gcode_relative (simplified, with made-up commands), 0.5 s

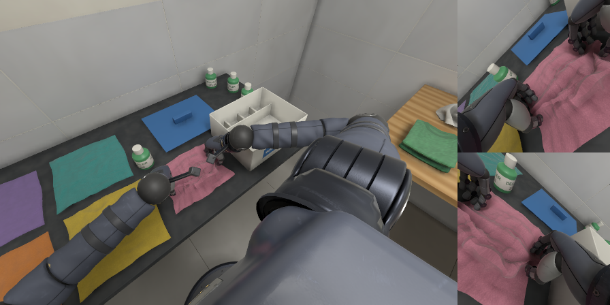R 422 -334 15, 2 3 -100, 100 -6 2, 31, tips 15 27 124, 21 70 125, 4 76 125, -12 68 122, -28 69 109. L 453 -151 15, 0 -3 -100, -92 39 -1, 33, tips 15 -23 124, 21 -70 125, 4 -72 125, -12 -65 122, -28 -67 109. Base. Head -48 52. Camera 100 -55 601, 41 -46 -79, -74 -67 0

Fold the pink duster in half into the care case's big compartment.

T1 G91 G1 X0.1 Y0.4 Z-0.9 A-0.2 B-1.4 C0.1 S20.3
T1 M100 (thumb) -0.2 9.0 -1.3
T1 M100 (index) 0.0 -5.2 -1.0
T1 M100 (middle) -0.1 -4.2 -0.3
T1 M100 (ring) 0.0 -1.1 0.0
T1 M100 (little) 0.8 -1.8 0.0
T2 G91 G1 X-0.1 Y0.3 Z-0.1 A-0.5 B-0.5 C-0.1 S21.0
T2 M100 (thumb) 0.2 -9.7 -2.1
T2 M100 (index) 0.0 5.2 -1.0
T2 M100 (middle) 0.8 3.3 -1.0
